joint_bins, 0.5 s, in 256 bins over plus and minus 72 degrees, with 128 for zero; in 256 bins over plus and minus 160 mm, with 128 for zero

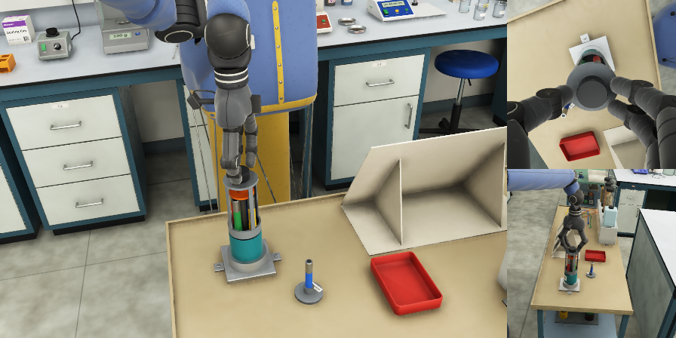R joints 130 33 -120 107 -74 29 3, 734 -188 1065, 0 0 -100, -91 41 0, 42, tips 0 -33 176, 15 31 178, -15 31 178. Torso joints 590. Camera 1529 -311 1584, -82 16 -55, 22 97 -6

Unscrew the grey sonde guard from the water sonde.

123 130 135 128 122 125 219 70 128 128 128 128 128 128 128 128 128 128
